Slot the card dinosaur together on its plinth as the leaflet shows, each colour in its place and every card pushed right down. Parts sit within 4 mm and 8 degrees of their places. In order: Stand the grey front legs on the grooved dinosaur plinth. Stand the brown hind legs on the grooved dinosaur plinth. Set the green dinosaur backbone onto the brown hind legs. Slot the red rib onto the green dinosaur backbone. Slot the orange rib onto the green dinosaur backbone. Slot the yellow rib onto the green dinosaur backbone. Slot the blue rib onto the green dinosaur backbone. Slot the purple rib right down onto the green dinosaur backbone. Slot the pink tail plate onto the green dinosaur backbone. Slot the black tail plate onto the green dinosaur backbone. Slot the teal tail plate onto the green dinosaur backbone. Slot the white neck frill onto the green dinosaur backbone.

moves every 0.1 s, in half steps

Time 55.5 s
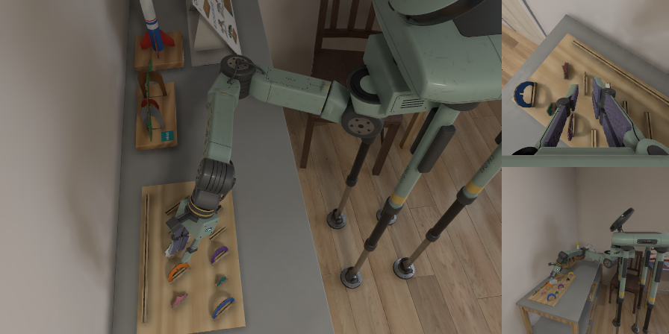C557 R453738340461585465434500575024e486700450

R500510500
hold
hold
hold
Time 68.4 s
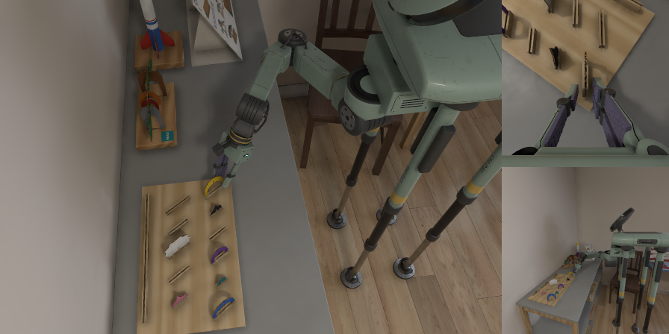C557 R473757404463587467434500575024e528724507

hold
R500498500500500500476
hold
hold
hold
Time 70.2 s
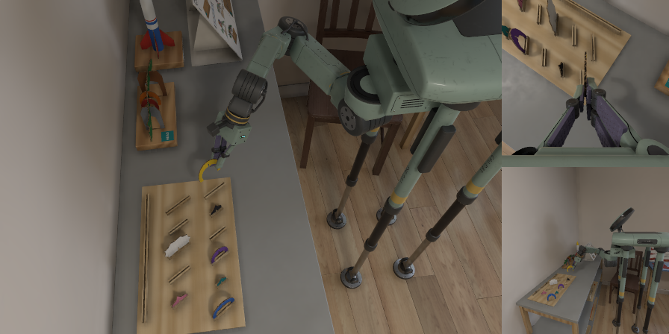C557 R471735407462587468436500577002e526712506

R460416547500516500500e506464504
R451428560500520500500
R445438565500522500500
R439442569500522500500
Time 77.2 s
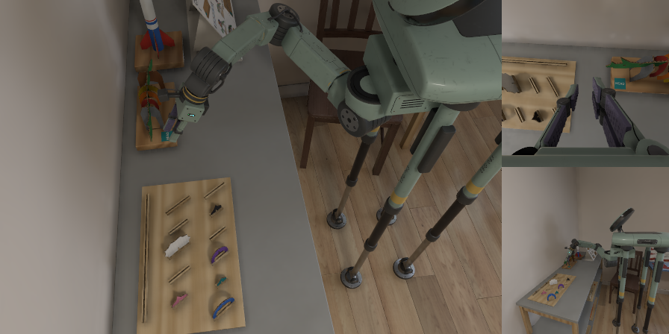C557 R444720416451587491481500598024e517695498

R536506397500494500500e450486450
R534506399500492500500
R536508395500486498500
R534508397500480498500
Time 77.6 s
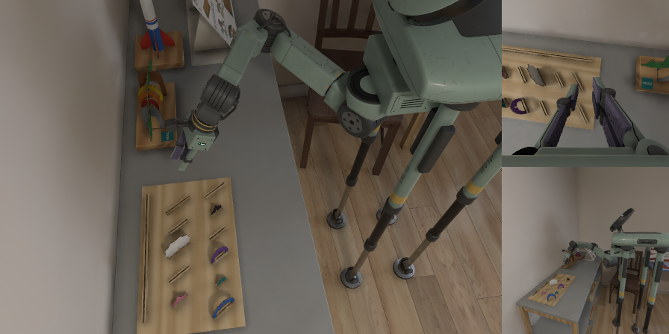C557 R451721394452587488474499597024e507692487

R534510399498472500500
R538514399498470502500
R540518402498472502500
R542520402498476502500
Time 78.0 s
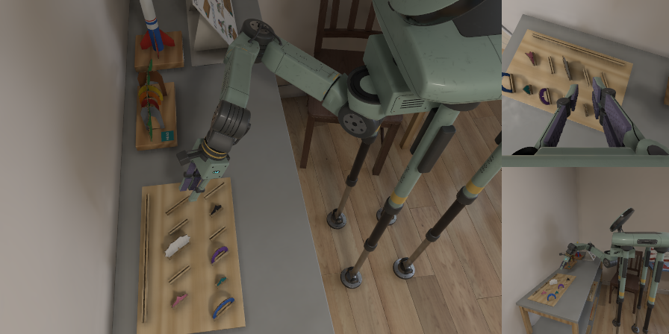C557 R459725373455586478455500589024e498691475

R544520402498478500500
R544520402498482500500
R544520402498484500500
R542518402498486502500e469502418
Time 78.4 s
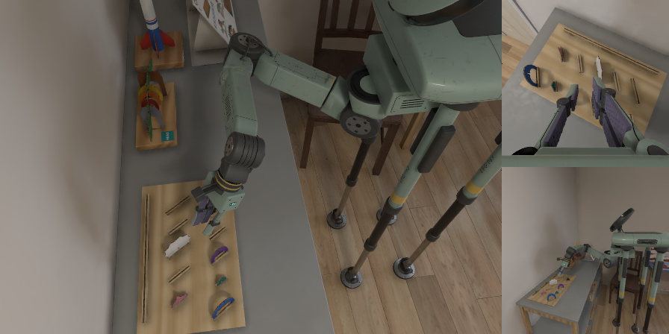C557 R468729351458586472444500583024e491690460

R542518402498488502500
R544520402498488502500
R545520404498488500500
R543520404498490500500
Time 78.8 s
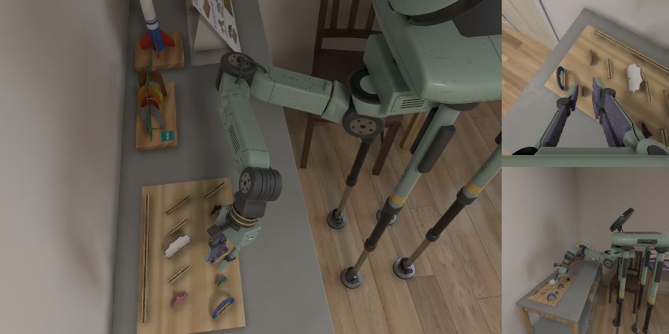C557 R477733331460586467437500578024e486690441

R541520410500492500500
R533518431500494502500
R520518454498494502500
R508518479
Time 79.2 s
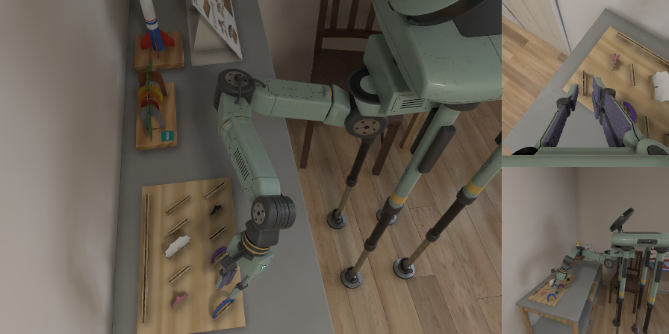C557 R483737317460585466434499575024e485691426

R504520494
R500514500
R500508500
R498504500
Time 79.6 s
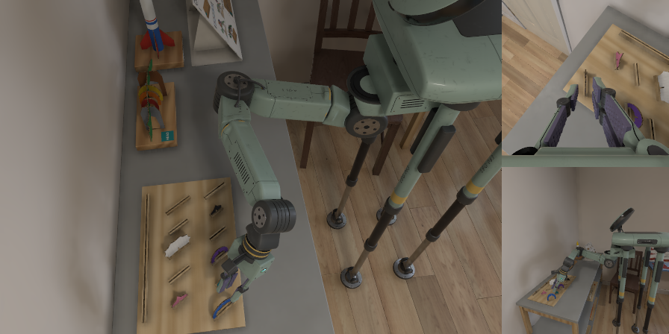C557 R483740317461585465434500575024e485692426

hold
hold
hold
R500512500
R500526500
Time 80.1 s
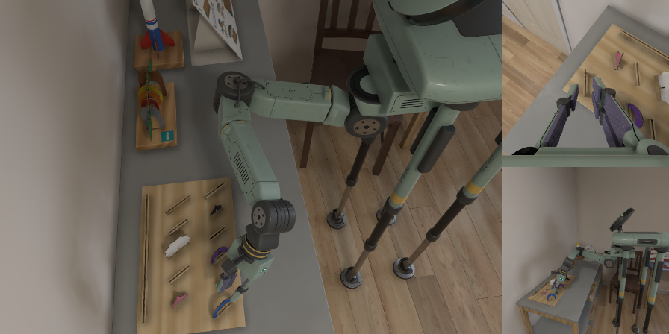C557 R483741317460585465434500575024e485693426

R500546500
R502556500
R502558500
R500554500
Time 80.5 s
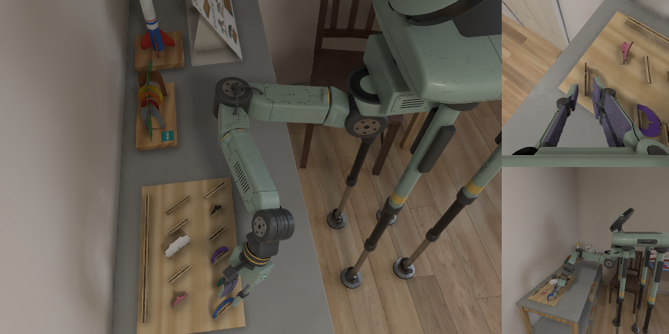C557 R483750317461585465434500575024e484698425

R500538500
R500524502
R500510500
R500504500
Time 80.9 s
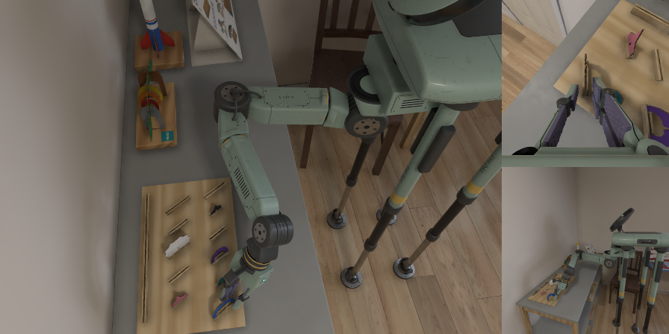C557 R483758317461585465434500575024e483701425

hold
R500500500500500500476
hold
hold
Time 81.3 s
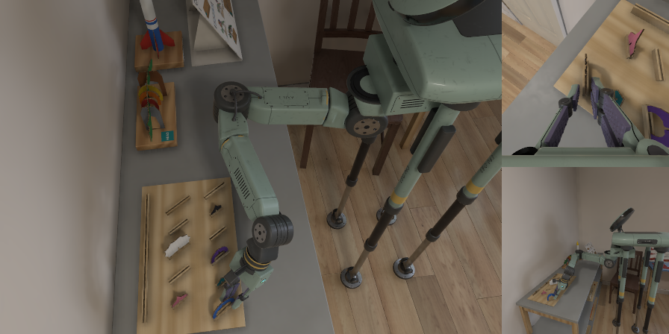C557 R483758317461585465434500575016e483701425

hold
hold
hold
hold
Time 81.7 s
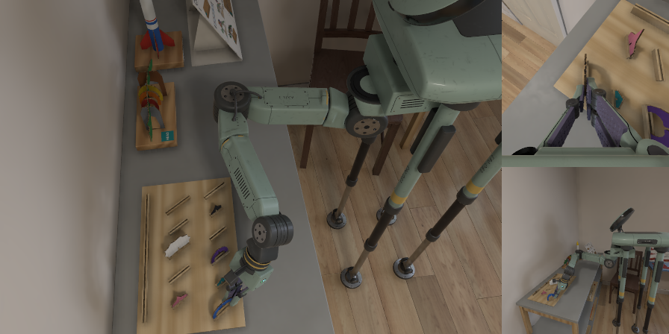C557 R483758317461585465434500575002e483701425

hold
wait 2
R500488500
R500472500
R500450500
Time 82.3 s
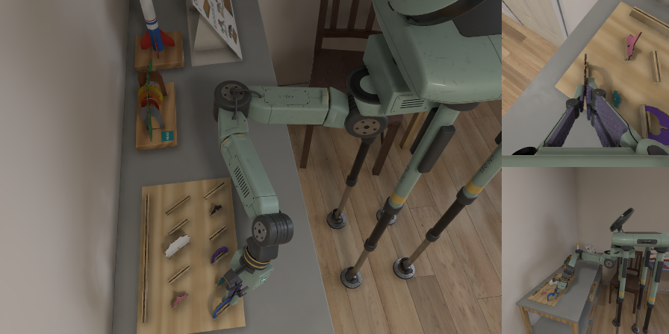C557 R483755317461585465433500575002e483700426

R498438504
R493448519502502498500
R485464537
R475472562500504500500
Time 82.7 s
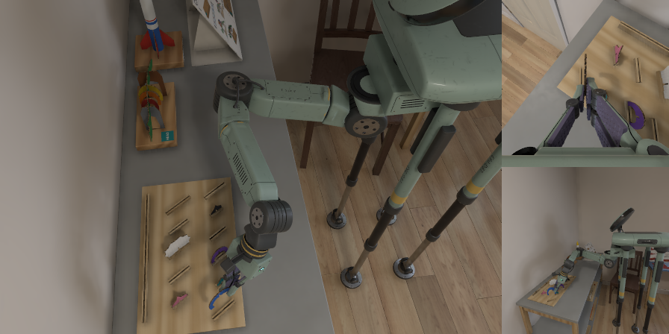C557 R482745321461586466434500575002e484695430

R467466585500504500500
R464462597500504498500
R462462599502506498500
R462464597502506500500
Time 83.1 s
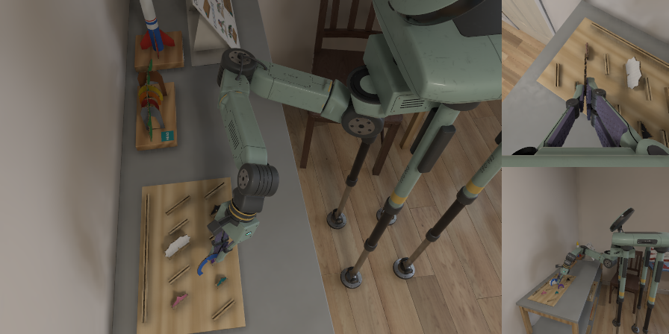C557 R475737340460586467437500577002e487693450

R460464600502508500500
R460464601502508498500e533504590
R462464601502508498500e537506585
R460462601502508498500e540504579
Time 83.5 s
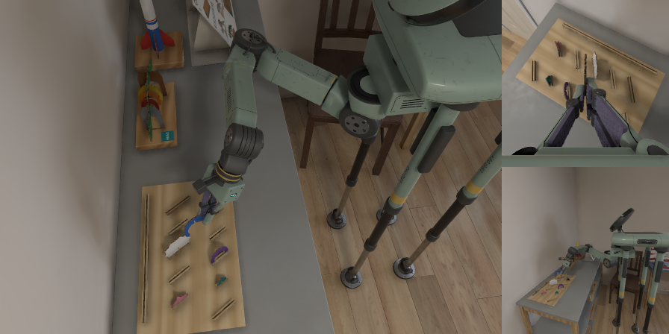C557 R466729362459586470441500581002e495693470

R462462597502510498500e542500573
R460462601502512498500e543500565
R462462599502514500500e543500559
R460460600502516500500
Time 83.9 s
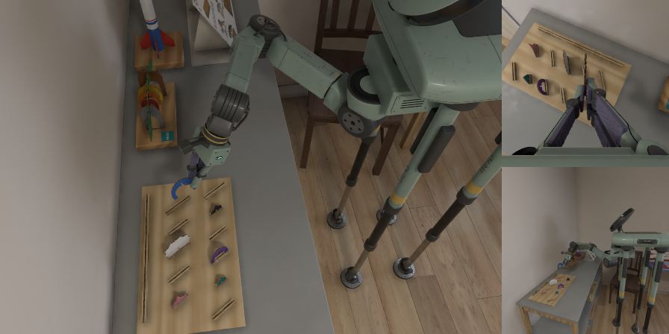C557 R458721384457587474448500585002e504693484

R460462600502520498500
R458468602502524498500
R458476604500526500500
R460488603500524502500
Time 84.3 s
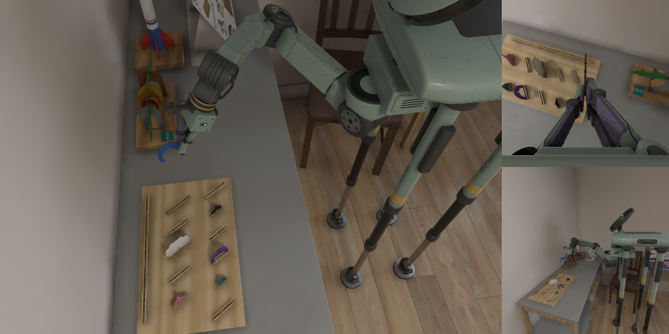C557 R450714405455587481462501593002e513692494

R458494608500522502500
R458500608500518502500
R458500606500514502500
R458500608500512502500e534522529
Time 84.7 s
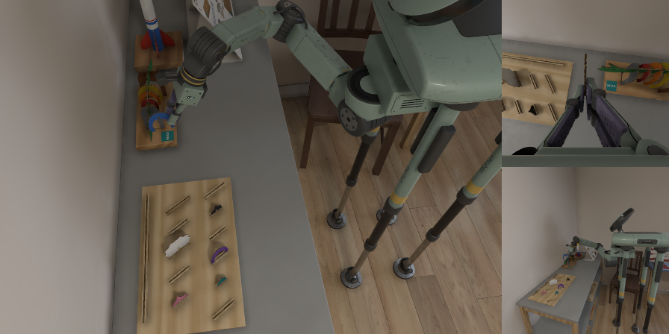C557 R441713428451586487475501597002e523695502

R460500603500510502500e528524524
R458502606500510504500
R460500603500508504500
R460500605500506502500
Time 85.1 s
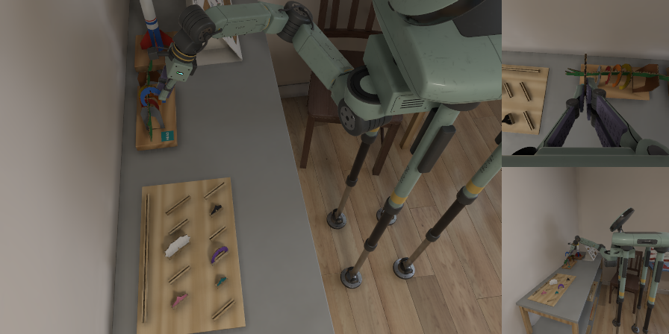C557 R432713451449586490482501598002e529700507

R460500603500506502500
R460502603502506502500
R462502599502506502500
R470504577
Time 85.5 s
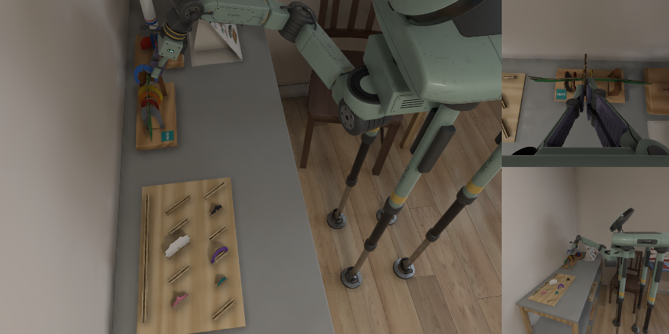C557 R424713473449585492485501599002e531701508

R480508552500504502500
R490514525
R497516508
R500514498
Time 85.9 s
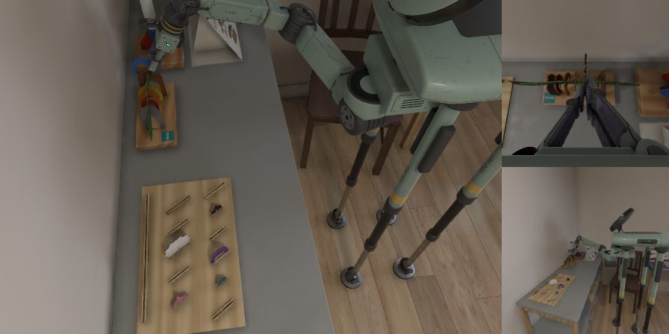C557 R421716480448585493487500599002e531703509

R500510498
hold
hold
hold
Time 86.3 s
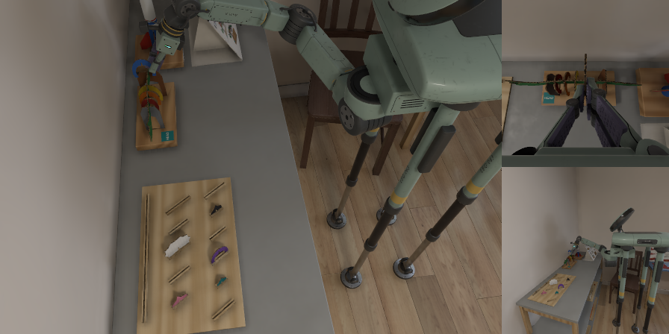C557 R421717480448585493487500599002e532704509

R502514500
R502530502
R502548502
R502556500
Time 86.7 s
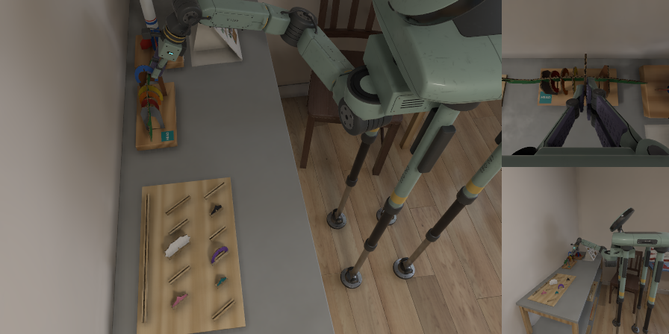C557 R422724480448585493487500599002e533707510

R500548500
R500536500
R500520500
R500516500
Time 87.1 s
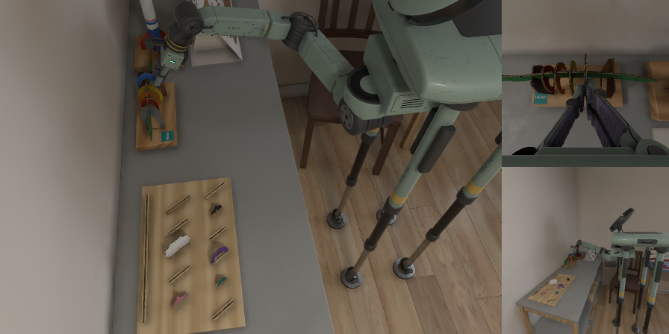C557 R422731480448585493487500599002e534712511

R500512500
R500512500
R500510500
R500512500
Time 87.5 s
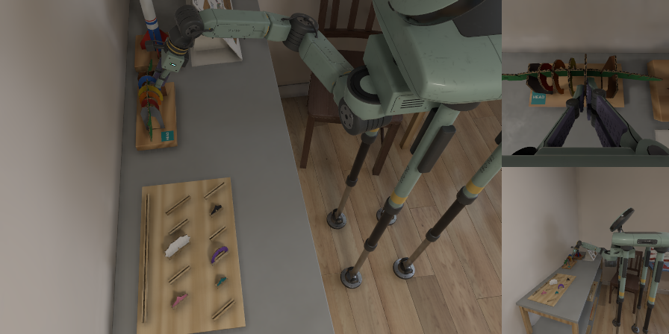C557 R422734480448585493487500599002e535713511

R500512500
R500514500
R500514500
R500514500
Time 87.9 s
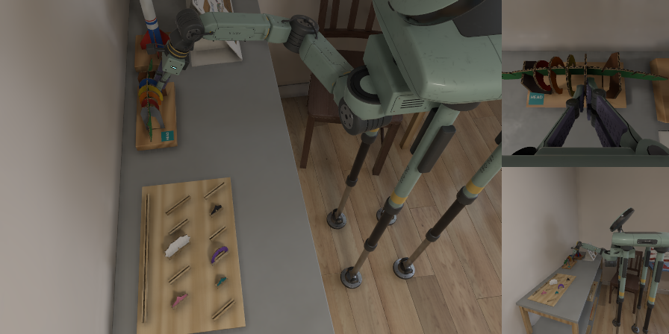C557 R422737480448585493487500599002e535715511

hold
R500504500
hold
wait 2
R500502500500500500510
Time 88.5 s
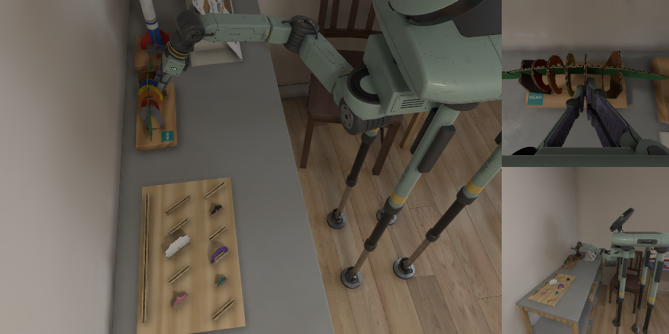C557 R422737480447585493487500599002e535715511

R500502500500500500504
hold
hold
R500498500
hold
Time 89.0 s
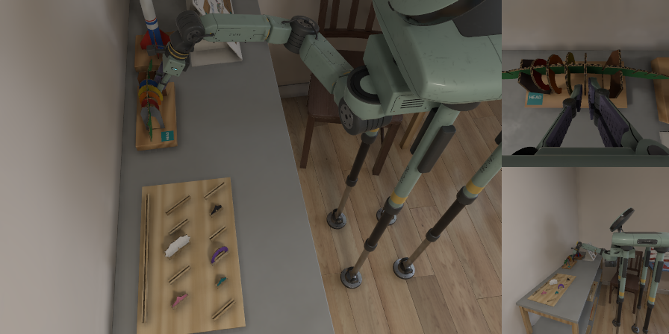C557 R422738480447585493487500599010e535716511

hold
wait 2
R500488500e496500498
R500474500
R500454500
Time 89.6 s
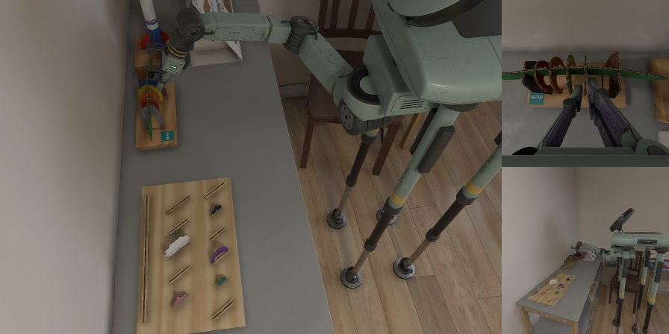C557 R422735480448585493487500599010e535715511

R500438500
R500428500
R500426496500500500514
R509446481
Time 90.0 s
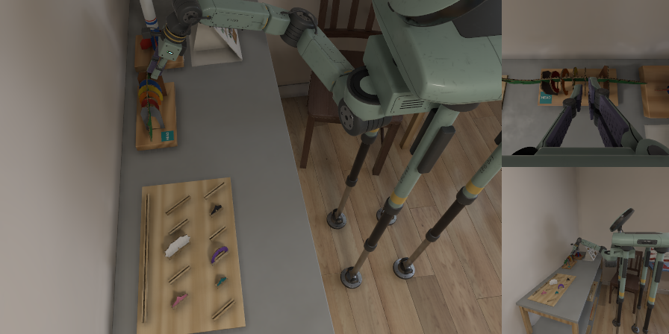C557 R422721480447585493487500599010e532706509

R517472461500498500500
R527488436500498498500
R537490411500498498500
R542490396500498498500
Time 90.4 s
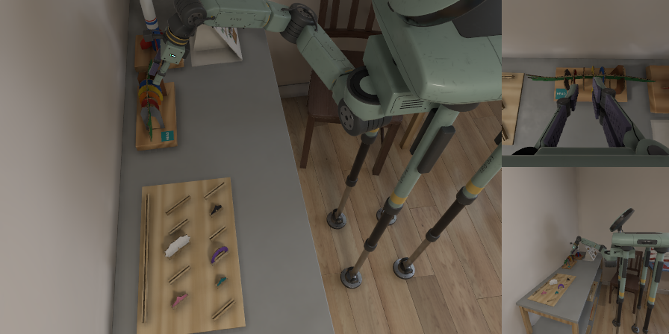C557 R427716467448585492486500599024e532703509

R544490392500496498500
R542492392500494496500e475484484
R542494392500494496500e470482480
R540496395500494496500e468484478
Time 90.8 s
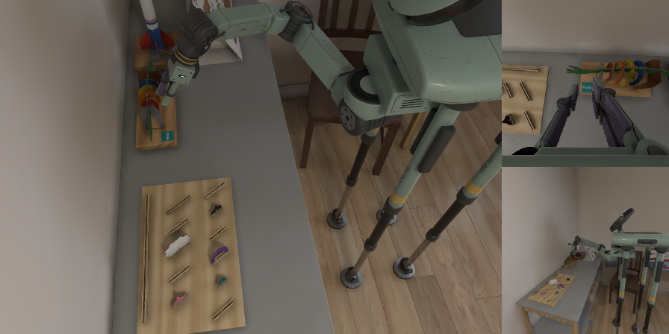C557 R436714444450586491483500599024e528699506

R542500394500490496500
R540504393500486498500
R540510393500480498500
R542524394500472498500
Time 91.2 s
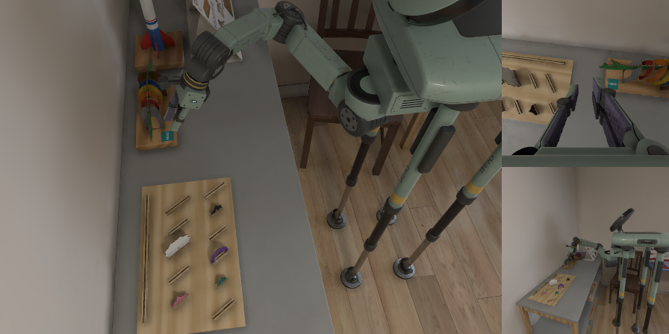C557 R445715421452587487473500596024e520695500

R542536402500468498500
R547538406498470500500
R550536402498474500500
R552532402498478500500
